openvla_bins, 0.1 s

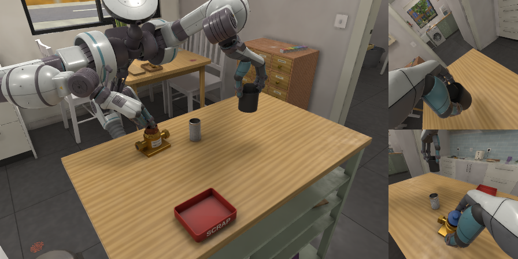R -188 -25 1021, 32 52 79, 81 27 -51, 38, tips 21 18 153, 21 98 155, 9 54 92. L 190 -139 953, 2 85 52, -85 29 -44, 58, tips 23 -19 153, 30 -100 155, 5 -97 155. Camera 1463, -3 -85 -52

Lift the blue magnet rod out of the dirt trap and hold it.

128 128 128 128 128 128 86 128 128 128 128 128 128 128 128 128 128 128 128 128 128 128 93 128 128 128 128 128 128 128 128 128
